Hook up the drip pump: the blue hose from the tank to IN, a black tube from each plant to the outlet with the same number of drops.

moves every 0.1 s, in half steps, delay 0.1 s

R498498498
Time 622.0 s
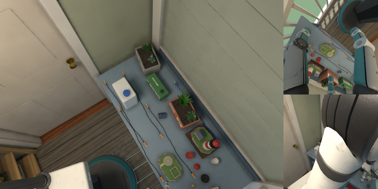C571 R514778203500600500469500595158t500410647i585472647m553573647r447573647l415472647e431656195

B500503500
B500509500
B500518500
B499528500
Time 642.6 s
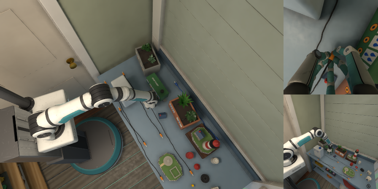C571 R500855357498600509599504488008t500487646i522493644m507510647r493509645l489496645e440715329

R464486582494538499500t499519488i485504493m483478480r512482486l519508486
R455486584496536499500t499519487i484504492m482477479r512482485l520508485
R453484586498536500500t499519487
R455482586502536498500t499514491i491502496m486483485r508488491l513506491
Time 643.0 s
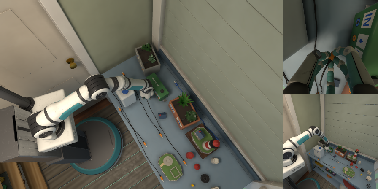C571 R493852376500600505592502460007t500487646i521493645m507510646r493508645l490496645e433713340

R457484585509536495500t499514491i492502496l513506492
R457484585511536496500t499514491
R457482587513538496500t499515491l513506492
R459482587513538494500t499515491i492501496
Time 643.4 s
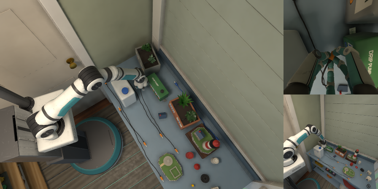C571 R485850393504600509579502439008t500487646i521493645m507510646r493509645l489496645e428711347

R459482585513536494500
R459482587513536496500
R459482587513538496500
R468486568507522493500
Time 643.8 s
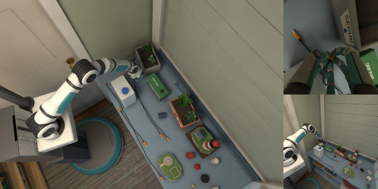C571 R475846416513598516557506418008t500487646i522493644m507510646r493509645l489496645e418709357

R485494534499492492500t499516490i491502496m485482484r508487491l514507491
R496498512494468489500t499515491i493501497m486483485r508488492l513506492
R499498506490454486500t499515491
R499498508488448486500t499515491r508488491
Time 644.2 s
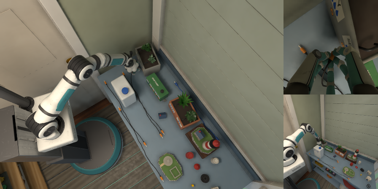C571 R472845424518597516565501424008t500487646i522493644m507510646r493509645l489496645e415710360

R499500510486444484500t499516490i491501497m485482484r509487490l514507491
R499500510484442484500t498518488i489502495m483480481r510485488l516507489
R499500510484442484500t498520487i486503493m482478479r511483486l519508487
R499498510482442483500t498520486i485504492m481477477r512482485l520508486
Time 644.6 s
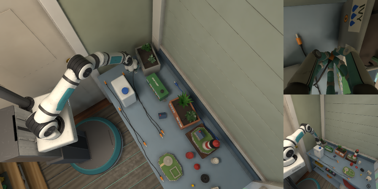C571 R472845426523596514590484459008t500487646i521493645m507510646r493508645l489496645e413711362

R499498510482442483500t498520486
R497500510482442483500t498520486
R497502510480442485500t498520486i486503492
R499500510480444485500t498520486
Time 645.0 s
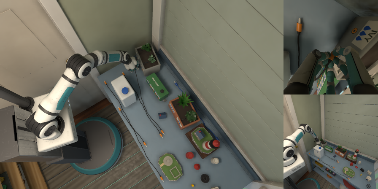C571 R472846429529595513595470504007t500487646i521493645m507510646r493508645l490496645e412713364

R499500510480444485500t498520486
R497500510480442485500t498520486
R497500510478444483500t498520486i486503493
R499500508478444483500t498520486
